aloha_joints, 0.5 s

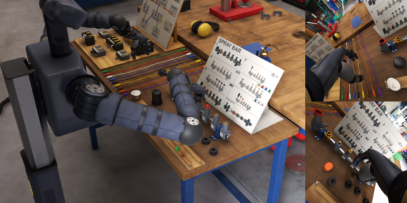R joints 68 36 -77 111 41 -74 58, 550 -70 981, 5 1 -100, 96 28 5, 24, tips 15 27 124, 24 67 126, 7 66 126, -10 40 66, -22 39 60. L joints 92 76 -89 124 59 -73 63, 496 327 1062, 0 0 -100, -98 -18 0, 60, tips 15 -9 124, 24 -84 125, 6 -85 126, -10 -40 66, -21 -39 60. Torso joints 742. Base. Camera -232 -1348 1985, 35 76 -55, 89 -45 -5
[1.600, 1.328, -1.554, 2.168, 1.034, -1.279, 1.101, 0.63, 0.015, -0.009, 0.124, 0.024, -0.084, 0.125, 0.006, -0.085, 0.126, -0.010, -0.040, 0.066, -0.021, -0.039, 0.060, 1.192, 0.630, -1.340, 1.932, 0.708, -1.286, 1.018, 0.25, 0.015, 0.027, 0.124, 0.024, 0.067, 0.126, 0.007, 0.066, 0.126, -0.010, 0.040, 0.066, -0.022, 0.039, 0.060, 0.742, 0.000, 0.000, 0.000]

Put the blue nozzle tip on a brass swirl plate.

[1.599, 1.327, -1.555, 2.169, 1.032, -1.278, 1.103, 0.63, 0.015, -0.009, 0.124, 0.024, -0.084, 0.125, 0.006, -0.085, 0.125, -0.010, -0.040, 0.066, -0.022, -0.039, 0.059, 1.030, 0.545, -1.460, 2.216, 0.403, -1.661, 1.477, 0.25, 0.015, 0.027, 0.124, 0.024, 0.067, 0.126, 0.007, 0.066, 0.126, -0.010, 0.040, 0.065, -0.022, 0.039, 0.060, 0.743, 0.000, 0.000, 0.000]
